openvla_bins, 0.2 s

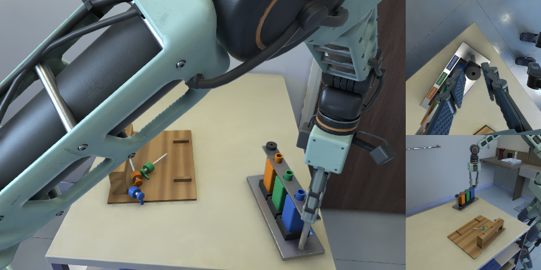R 209 133 659, -2 82 57, -47 50 -73, 32. Base. Camera 623, 2 -82 -57

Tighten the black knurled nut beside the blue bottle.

128 128 128 130 58 80 60 128 128 128
